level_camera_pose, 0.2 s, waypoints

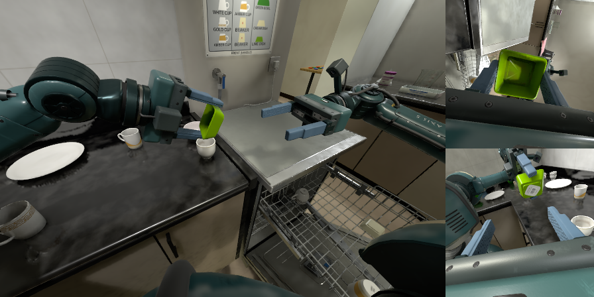R 118 146 288, -96 12 -25, -26 0 97, 91. L -29 140 289, 79 41 46, 41 -91 11, 67. Base. Head -14 37. Camera 1224, 0 60 80, 100 0 0
R530537322404512475474500597091 L493535322579541546541409511067 B500500500 E500500

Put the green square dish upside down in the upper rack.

R518535324403504476476500597091 L498535321581537546537407510062 E501500
